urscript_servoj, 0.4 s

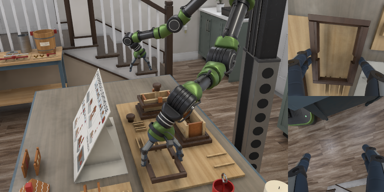R joints 18 38 40 -13 -115 -19, 569 -398 -15, 0 0 -100, 100 0 0, 126, tips 0 -75 146, 12 74 147, -12 74 147. L joints 55 37 54 29 -63 131, 500 728 66, 0 0 -100, 98 22 0, 114, tips 0 65 146, 12 -66 147, -12 -66 147. Torso joints 813. Base. Camera 554 1509 699, 0 -90 -44, -100 2 -4
servoj([0.3091, 0.6558, 0.6957, -0.2191, -2.0158, -0.3348]) # right
rq_move(0) # right
set_thumb([0.000, -0.075, 0.146]) # right
set_index([0.012, 0.074, 0.147]) # right
set_middle([-0.012, 0.074, 0.147]) # right
servoj([0.9527, 0.6505, 0.9481, 0.5045, -1.0936, 2.2883]) # left
rq_move(25) # left
set_thumb([0.000, 0.065, 0.146]) # left
set_index([0.012, -0.066, 0.147]) # left
set_middle([-0.012, -0.066, 0.147]) # left
set_torso([0.813])
set_base([0.000, 0.000, 0.0000])

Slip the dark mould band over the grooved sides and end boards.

servoj([0.9504, 0.4358, 1.5064, 0.4718, -1.3737, 2.4538]) # left
rq_move(55) # left
set_thumb([0.000, 0.030, 0.148]) # left
set_index([0.012, -0.035, 0.150]) # left
set_middle([-0.012, -0.036, 0.150]) # left
set_base([0.000, 0.000, -0.0001])
